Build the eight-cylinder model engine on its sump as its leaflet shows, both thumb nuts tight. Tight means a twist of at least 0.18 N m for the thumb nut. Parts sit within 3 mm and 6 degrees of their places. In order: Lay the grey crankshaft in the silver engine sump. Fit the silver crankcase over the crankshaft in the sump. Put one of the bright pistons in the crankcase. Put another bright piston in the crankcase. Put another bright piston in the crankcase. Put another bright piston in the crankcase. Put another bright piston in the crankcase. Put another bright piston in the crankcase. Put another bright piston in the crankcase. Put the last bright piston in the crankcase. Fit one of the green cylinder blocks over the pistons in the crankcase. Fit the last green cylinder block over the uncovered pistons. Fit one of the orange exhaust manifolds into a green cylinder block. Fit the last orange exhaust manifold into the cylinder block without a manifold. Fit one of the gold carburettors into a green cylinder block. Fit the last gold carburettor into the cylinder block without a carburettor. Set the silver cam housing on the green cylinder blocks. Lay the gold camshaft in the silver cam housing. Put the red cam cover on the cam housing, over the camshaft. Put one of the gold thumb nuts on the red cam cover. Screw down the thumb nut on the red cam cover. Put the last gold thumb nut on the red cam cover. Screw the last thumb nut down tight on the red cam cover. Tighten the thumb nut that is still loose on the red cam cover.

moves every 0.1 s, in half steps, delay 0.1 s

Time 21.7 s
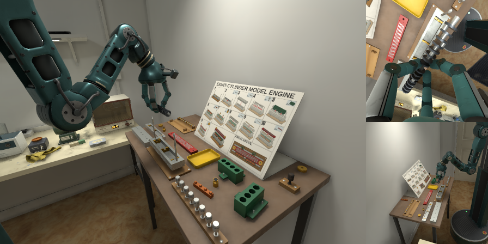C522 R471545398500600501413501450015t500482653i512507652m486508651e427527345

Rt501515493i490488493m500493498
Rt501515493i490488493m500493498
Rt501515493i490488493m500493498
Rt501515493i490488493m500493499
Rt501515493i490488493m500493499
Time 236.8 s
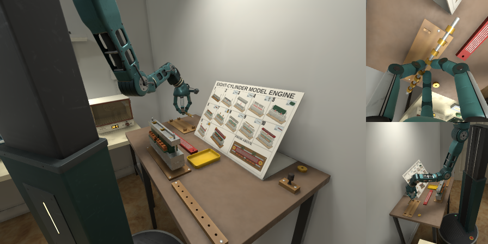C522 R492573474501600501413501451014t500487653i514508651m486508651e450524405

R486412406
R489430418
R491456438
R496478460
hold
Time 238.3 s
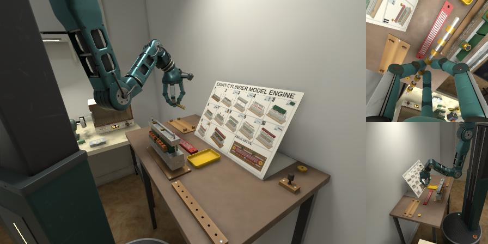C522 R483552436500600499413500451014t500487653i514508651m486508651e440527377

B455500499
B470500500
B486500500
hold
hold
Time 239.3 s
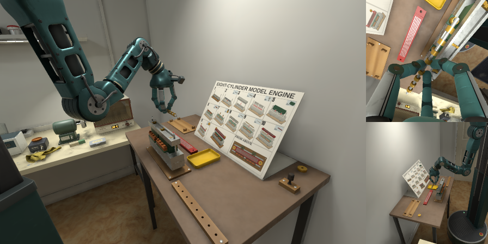C522 R475552417500600500413500451014t500487653i514508651m486508651e432527358

hold
R497502482
R493502457
R487508429
R486514415
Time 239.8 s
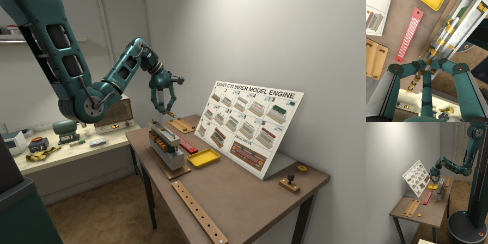C522 R475553413500600500413500451014t500487653i514508651m486508651e430528355

R487522427
R491526454
R496518480
R499508494
hold
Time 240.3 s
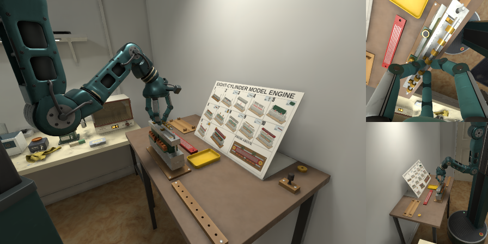C522 R472557398500600500413500451014t500487653i514508651m486508651e422528342

hold
R497508499
R496518500497498499500
R496524500
R497520499500500500500
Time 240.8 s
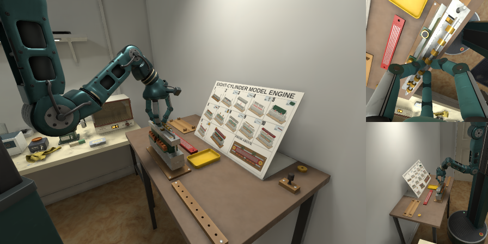C522 R472559398500600499413500451014t500487653i514508651m486508651e421528341

R500512500
R502504499
hold
R500502500
R500502500
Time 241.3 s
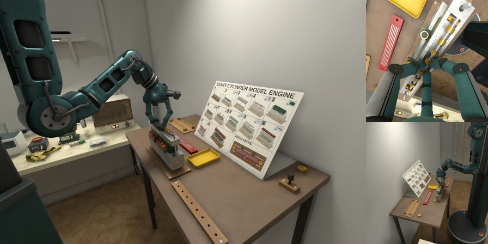C522 R472562398501600499413500451014t500487653i514508651m486508651e420528340

R502504499
R501504497
R501504497
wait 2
Rt500505498i496498499m503498499
Rt500499499i501500500m499500500
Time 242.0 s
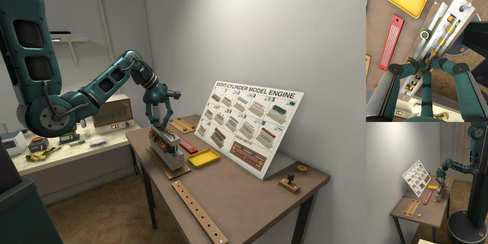C522 R472562398501600500413500451014t500487653i514508651m486508651e420528339

R501500497t500491499i505503501m495503501
Rt500489500i507504501m493504501
R503498501t500489500i507504501
R501498502t500495501i503502501m497502501
Rt500499500
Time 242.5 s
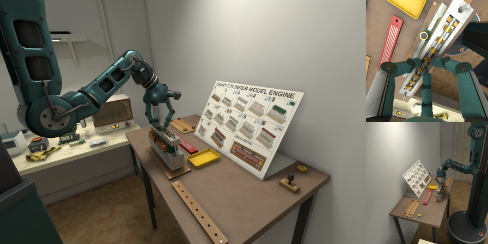C522 R472562398500600499413500451030t500476652i520512652m480512652e420528340

hold
R500496500t500497500i503502500m497502500
R500482500t500492500i508504500m492504500
R501466502t500487500i512507500m488507500
R506454515
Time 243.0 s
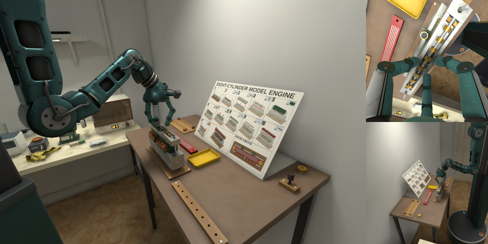C522 R472560398500600499413500451039t500472652i524514653m476514652e420528340

R513456529
R525480553
R535512572
R541548587
R543576590
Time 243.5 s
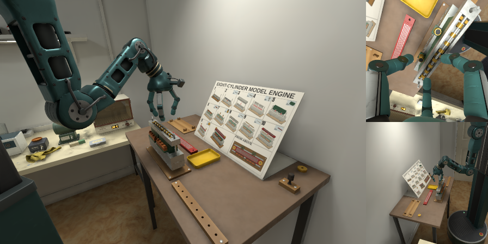C522 R476554408500600499413500451060t500462652i533519653m467519653e428528351

R538600584
R532610571503498501500
R525610553
R517604534504500498500
R507582517
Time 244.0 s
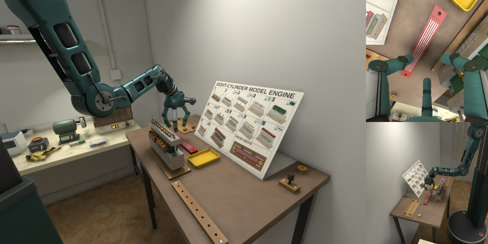C522 R486578427499600499413498450060t500462652i534519653m466519653e436526364

R501556506
R500530500
hold
hold
R500500500
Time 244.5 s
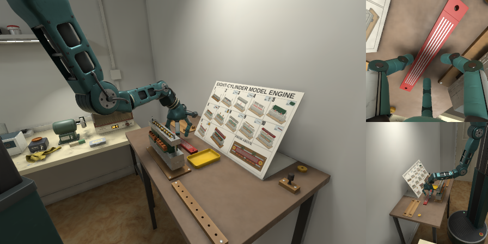C522 R487591430500600500413500450060t500462652i534519653m466519653e437525366

R500502500
R500514500
R500524500
R500530500
R501526502
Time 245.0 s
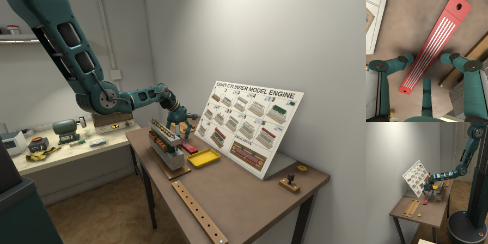C522 R487594430500600500413500450060t500462652i534519653m466519653e437525366

R500516500
R500506500
hold
hold
Rt500505500i495497500m505497500
Rt500511500i490494500m510494500
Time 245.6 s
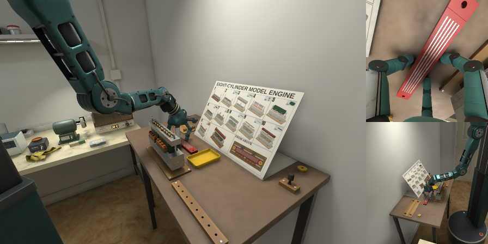C522 R487597430500600500413500450060t500462652i533519653m467519652e437525366

Rt500512500i489494500m510494500
Rt500501499i497498499m503499499
Rt500503498i495497497m505497497
Rt500508496i490494495m510494495
Rt500511496i490494495
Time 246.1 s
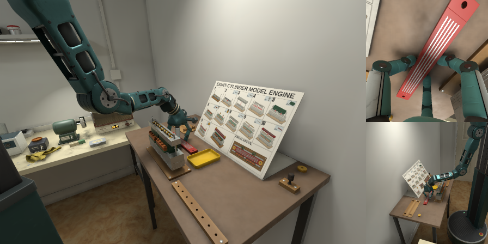C522 R487597430500600500413500450045t500468652i526515652m474515652e437525366

Rt500513496i490494497m510494497
Ri492495497m508495497
Rt500512497i493495498m507495498
Ri494495498m506495498
R501490502i494495498m506494498
R501472502t500513496i494494498m506494498
R499444498i495494497m505494497
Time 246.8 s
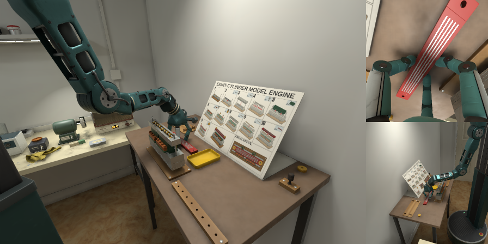C522 R487597430500600500413500450040t500467653i523513651m477513651e437525366

R497412493i495494497m505494497
R489390479i491495496m509495496
R482378462
R471378443
R465382428
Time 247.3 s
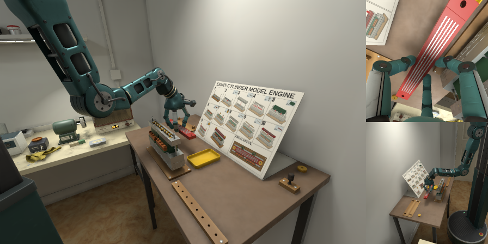C522 R485575426500600500413500450039t500467653i522513651m478513651e434526361

R458396416
R455414408
R455442410
R463474422
R472506445
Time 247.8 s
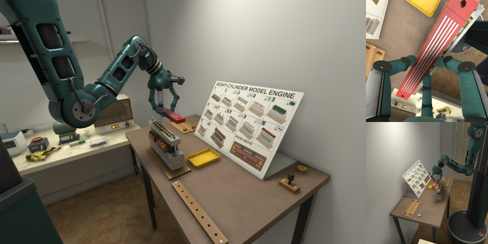C522 R474551405501600501413501450038t500467653i521512650m479512650e427528350

R484528468
R494530485
hold
hold
hold
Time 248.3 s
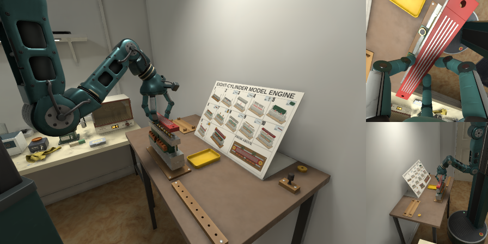C522 R470555397500600500413500450038t500467653i521512650m479512650e421528341

R500500500
R500502500501502497500
R497506499503502492500
R497508499505500491500
R499508498
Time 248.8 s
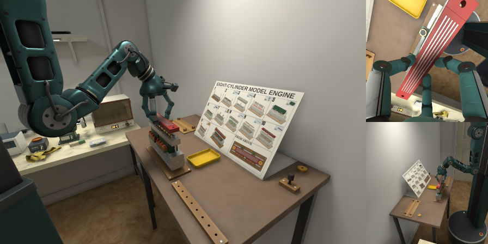C522 R470556397503600501413503451038t500467653i521512650m479512650e420528340

R500508500
R500508500
R500508500
R500508500
R500508500
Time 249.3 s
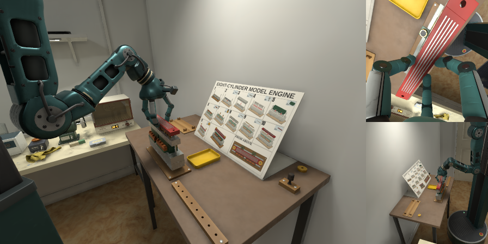C522 R471558397504600502413505451038t500467653i521512650m479512650e419527337

R500508500
R500508500
R500508500
R500508500
R499508498
